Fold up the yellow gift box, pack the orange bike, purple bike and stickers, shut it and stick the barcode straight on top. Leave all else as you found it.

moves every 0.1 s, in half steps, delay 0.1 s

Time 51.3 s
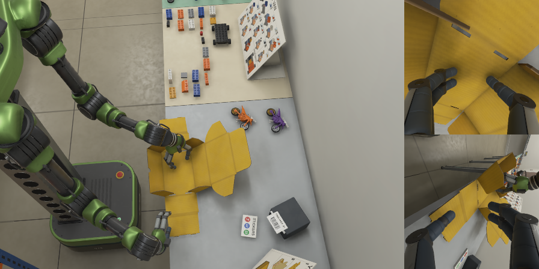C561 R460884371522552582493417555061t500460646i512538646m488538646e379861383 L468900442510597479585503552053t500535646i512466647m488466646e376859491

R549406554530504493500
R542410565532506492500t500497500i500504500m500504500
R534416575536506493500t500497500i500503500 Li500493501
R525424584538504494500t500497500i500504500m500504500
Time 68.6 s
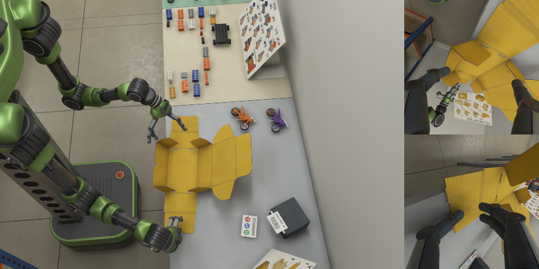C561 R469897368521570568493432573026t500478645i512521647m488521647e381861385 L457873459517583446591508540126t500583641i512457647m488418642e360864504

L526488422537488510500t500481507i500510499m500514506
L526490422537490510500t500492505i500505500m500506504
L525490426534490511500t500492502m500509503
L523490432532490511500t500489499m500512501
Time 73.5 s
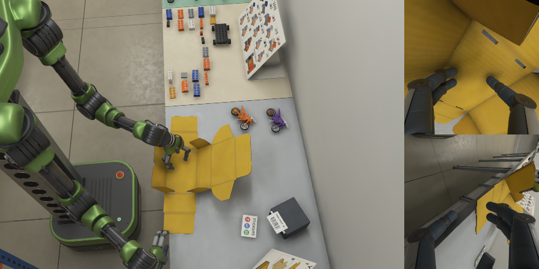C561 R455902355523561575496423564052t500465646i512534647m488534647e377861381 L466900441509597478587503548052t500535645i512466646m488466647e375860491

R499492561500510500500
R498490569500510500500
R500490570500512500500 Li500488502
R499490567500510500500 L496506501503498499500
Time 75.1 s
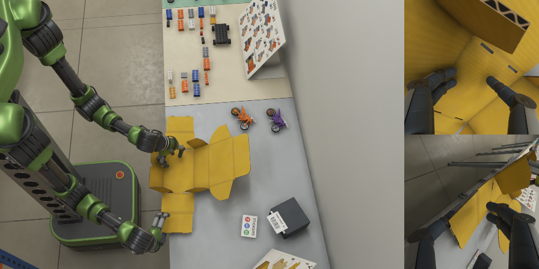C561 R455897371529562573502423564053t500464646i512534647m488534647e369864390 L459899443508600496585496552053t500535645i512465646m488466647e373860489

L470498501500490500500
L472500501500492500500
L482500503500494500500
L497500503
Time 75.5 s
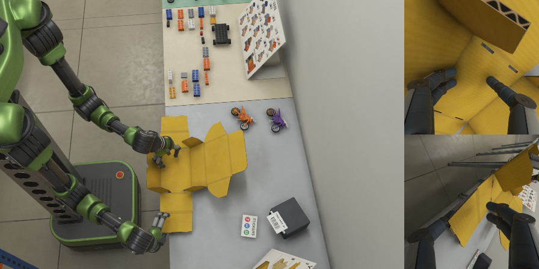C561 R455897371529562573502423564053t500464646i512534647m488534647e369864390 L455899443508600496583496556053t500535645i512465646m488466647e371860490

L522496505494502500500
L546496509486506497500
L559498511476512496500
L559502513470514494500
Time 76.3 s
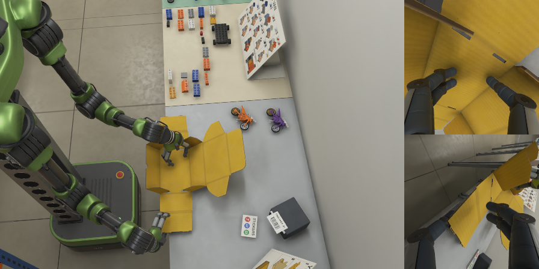C561 R455897371529562573501423564053t500464646i512534647m488534647e369864390 L466900445509597479587503550053t500535645i512465646m488466647e374860493

Li500501501
hold
L499506502501500498500
Lt500500501i500502501
R501492503501500498500t500498500i500503500m500503500
R506460506509494497500
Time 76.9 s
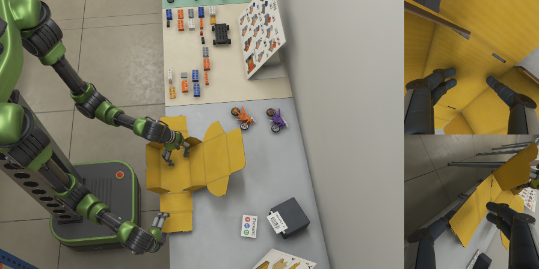C561 R455897371529562573501423564053t500464646i512534647m488534647e369864390 L466900445509597478587503550053t500535645i512464646m488466647e374860493

R513424511518490496500t500496500i500504500m500504500 Li500503501
R525400521525490494500t500496500
R533390534530494493500t500495500i500504500m500504500 Li500503501
R535390547530500491500t500495500 L497508501i500503501
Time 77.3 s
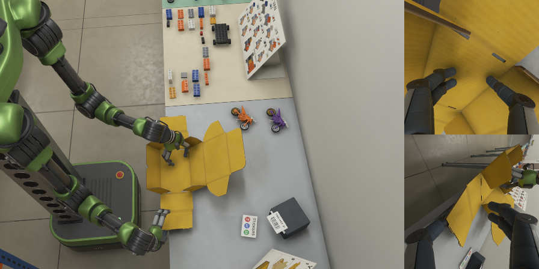C561 R458886373528554580497418556062t500459646i512538647m488538647e374862386 L466900445509597478587503550053t500535646i512465646m488466647e374860493

R535392560533504490500t500495500i500505500m500504500 Li500503501
R528400573537504489500t500496500m500504500 Li500503501
R522410585543504491500t500497500i500504500m500504500
R513426599544502496500
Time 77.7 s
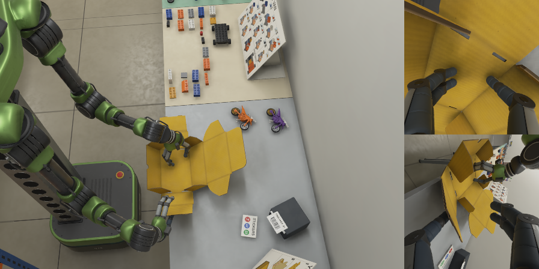C561 R463869383531537588493409541073t500452646i512543647m488543647e377862386 L466900445509597478587503550053t500536646i512466647m488466647e374860493

R506442609544498502500t500499500i500502500m500503500 Lt500500499
R500458620540494507500m500502500
R497470611535492510500i500499500m500499500
R498482544524496504500t500506500i500495500m500495500 Li500500501
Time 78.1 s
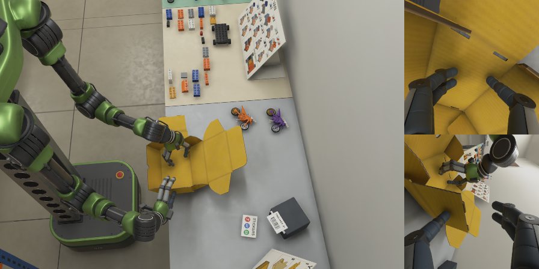C561 R464860400530516594495402519077t500451645i512545647m488545647e374863389 L466900445509597478587503550052t500536645i512467646m488466647e374860493

R499492464511504497500t500509500i500493500m500493500
R502500399487510489500t500510500i500493500m500493500
R501502378462510481500t500510499i500492499m500492499 L497500501i500499501
R497490396446498472500t500501500i500501500m500501500 L497466503
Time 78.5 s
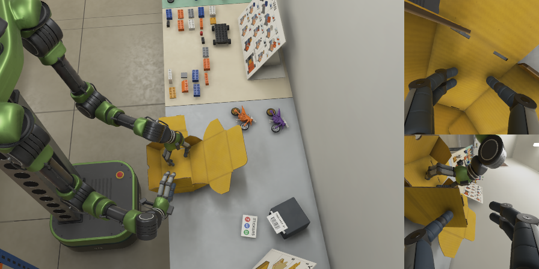C561 R465859395532513594493401516061t500460645i512538647m488538647e376862387 L466900445509597478587503550052t500536645i512467646m488466647e374860493

R491476425438482465500m500502500 L497424503i500498501
R488466460436468464500i500503500 L497386501
R489468488436460466500t500500501m500501500 L496370505499500497500i500499499
R494478519438454471500t500501500m500499500 L489378528489504496500
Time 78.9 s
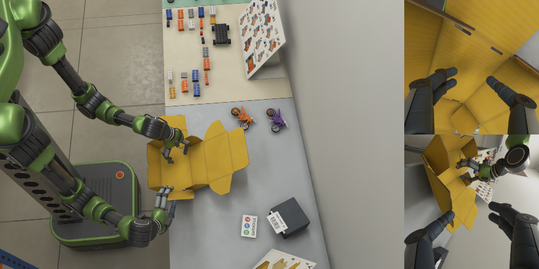C561 R464856383528537589473415544062t500460645i512539647m488539647e380861384 L466889445510597479587502550053t500536645i512466647m488466647e376859492

R500490544438450477500 L482398555477508492500
R506500570441448482500t500504499i500497500m500497500 L470434589463512490500
R509506587441448482500t500502500i500498500m500498500 L462466614452516486500
R510512596441450480500t500504500i500497500m500497500 L457492629444518484500
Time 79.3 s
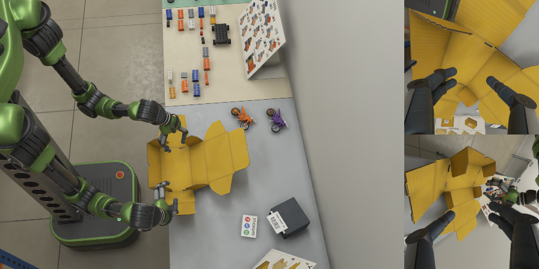C561 R464855390512562577448437558058t500462645i512538646m488537647e385860387 L464874453512593466589505545053t500536645i512465646m488466647e370862499

R509514598441450476500t500501500i500500501m500499500 L456512626441518482500
R508514597441450474500i500499500 L459546598443516481500
R508516597440450472500t500501500m500499500 L464582564447514482500
R508520597442450472500t500501500i500498500 L471610530453512484500
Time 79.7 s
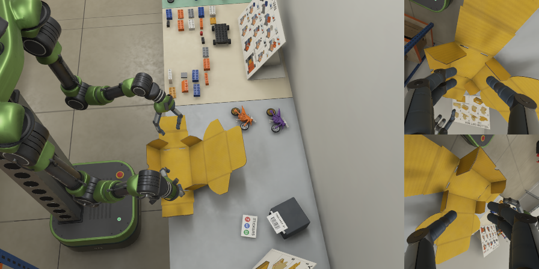C561 R465858403503581558428461558055t500464645i512537647m488536647e385860393 L458876470515579441593509535053t500536645i512465646m488466647e355865507

R506528595444452473500t500501500i500499500 L477620511460508487500
R505550580453460476500i500499500m500499500 L484590503472504490500
R503574560464470482500i500499500 L491552501
R501596536479482489500
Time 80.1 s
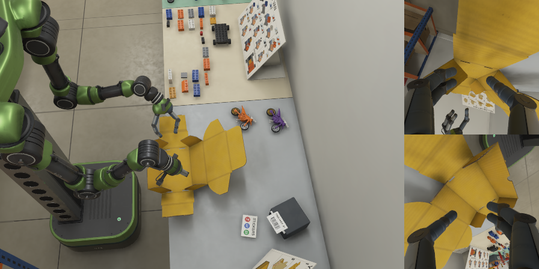C561 R466863417504595531411489544053t500465645i512535647m488535647e381862401 L454892473516562423596509527053t500536645i512465646m488466647e342864508

R499608516
R499614504
R497616501
R497616501
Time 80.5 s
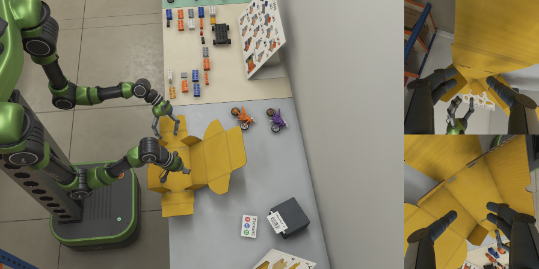C561 R467879421506597522407498537053t500465645i512535647m488535647e372864401 L454895473517560422596508527053t500536645i512465646m488466647e341864508

R497610501
R498588499
R496560499
R498532499
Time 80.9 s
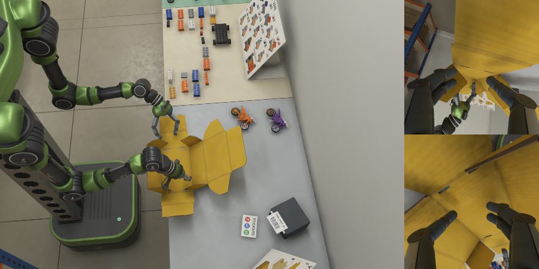C561 R467898422506597522407497537053t500465645i512535647m488535647e365864399 L454895473517560422596508527053t500536645i512465646m488466647e341864508

hold
R498506499
hold
hold
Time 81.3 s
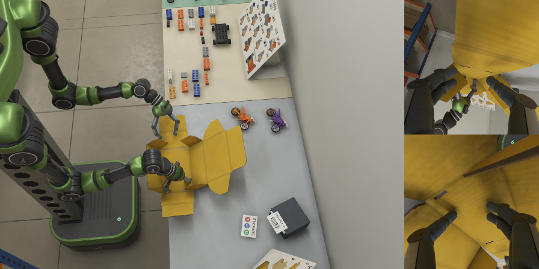C561 R467900422506597523407497537053t500465645i512535646m488535647e364864399 L454895473517560422596508527053t500536645i512465646m488466647e341864508

hold
hold
Ri500499501 L499500497
Rt500499500 L499500496
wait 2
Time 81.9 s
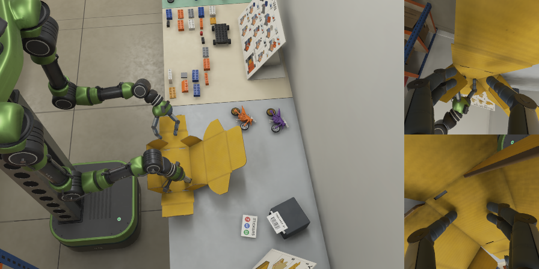C561 R467900422506597523407497537053t500465645i512535646m488535647e365864399 L454895473517560422596508527053t500536645i512465646m488466647e342864508

hold
Ri500499502
L498498499
hold
Lt500508500i500492500m500492500
Ri500499501 Lt500517500i500483500m500483500
Lt500524500i500476500m500476500
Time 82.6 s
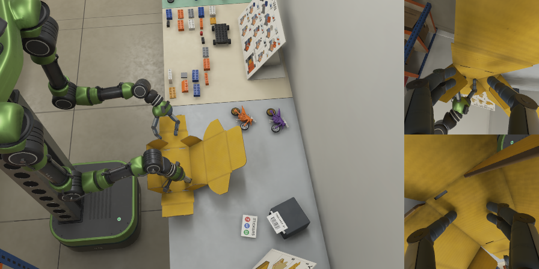C561 R467900421506597523407497537053t500464645i512535647m488535647e365864399 L454895473517560422596508527068t500543645i512458647m488459647e342864508

Lt500526500i500478500m500474500
Lt500526498i500477499m500477499
Lt500526493i500474494m500474493
Lt500526487i500471487m500472487
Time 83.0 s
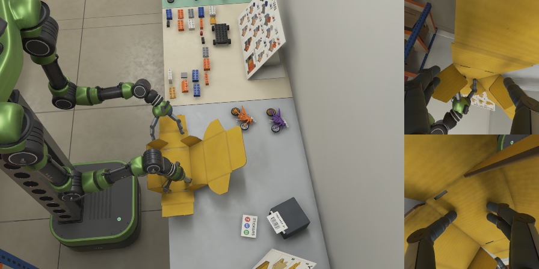C561 R467900421506597523407497537053t500464645i512535647m488535647e365864399 L454895473517560422596508527123t500572645i512432647m488431647e342864508

Lt500527483i500470483m500470483
hold
hold
Ri500498500 Lm500497497
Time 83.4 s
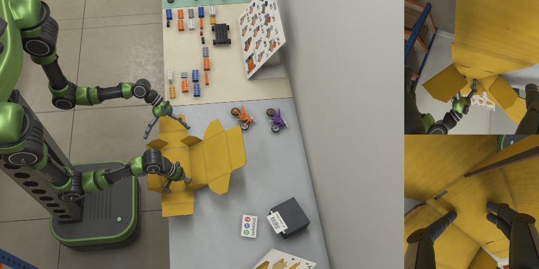C561 R467900421506597523407497537053t500464645i512535647m488535647e365864399 L454895473517560422596508527126t500601628i512399630m488398630e342864508

L498502493
L496512475500498500500
R498508499 L494520456
L491526444500496500500
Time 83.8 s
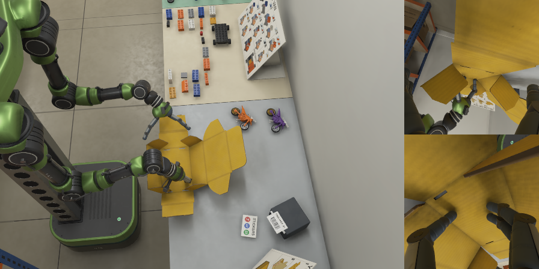C561 R467900422506597523407497537053t500464645i512535646m488535647e365864399 L454896470517560422596508528126t500601628i512398629m488398629e341864508

L499526445500496500500
L518520458500496500500
Ri500498501 L540512473
Rt500501500 L557506487
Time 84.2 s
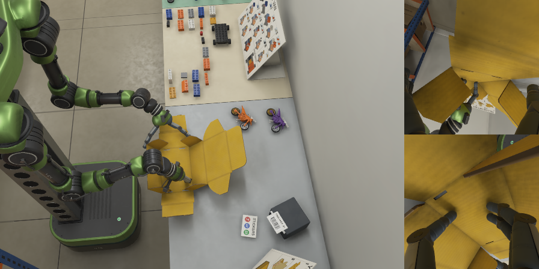C561 R467900422506597523407497537053t500464645i512535646m488535647e365864399 L456900462519560422595509529126t500601628i512398629m488398629e343864509

L559502494500504500500
L550502489500516500500
L538500481498528499500
Ri500499502 L524500472498538499500
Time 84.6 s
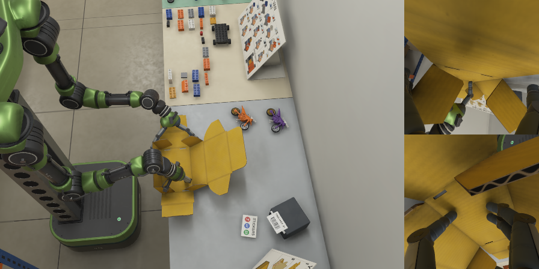C561 R467900422506597523407497537052t500465645i512534646m488535647e365864399 L463900461515560421596509525126t500601628i512398629m488398628e351865508

L512496470496538499500t500499501m500501501
Ri500500502 L499490478498528499500t500496503i500502502m500503502
L491484489t500494505i500504503m500505504
Ri500501501 L487480494t500491507i500507505m500507506
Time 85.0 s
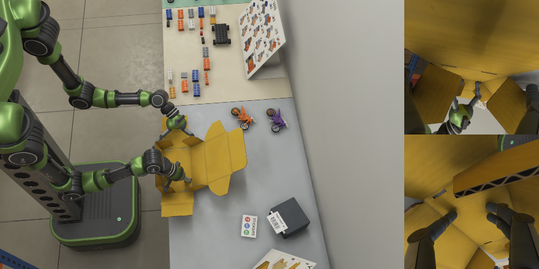C561 R467900422506597523407497537052t500465645i512533647m488535647e365864399 L465900457499558419599509506126t500599630i512400630m488399630e361864507

L485478495501502498500t500491507i500506505m500507506
L487476496t500491506i500506504m500506505
Ri500502502 L489476494501500498500m500504503
L494478494499500497500
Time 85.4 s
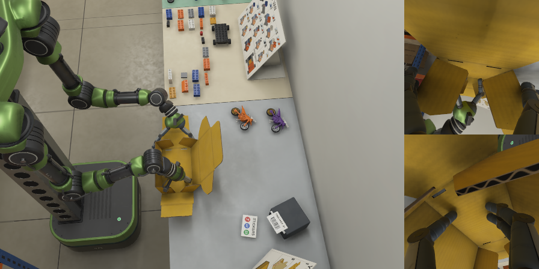C561 R467900421506597522407497537051t500465645i512532646m488535647e365864399 L463896458500558419600507505126t500592635i512407636m488405634e360864507

Ri500503502 L496482494499500496500t500492504i500506502m500508503
Ri500504502 L497484495t500495502i500504501m500507502
L497486497t500493504i500505502m500507503
Ri500505502 Lt500493504i500505502m500506503
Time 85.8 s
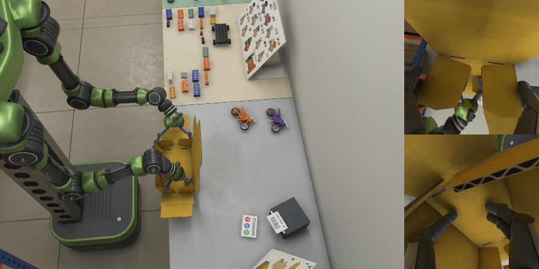C561 R467900421506597522407497537052t500465645i512533646m488535647e365864399 L463894457501558419600506505126t500588636i512412637m488411636e359864507

Lt500493504
L497496497t500493504i500504503m500505503
Ri500505502 Li500503502
Ri500506502 Lt500494504i500503502m500504503
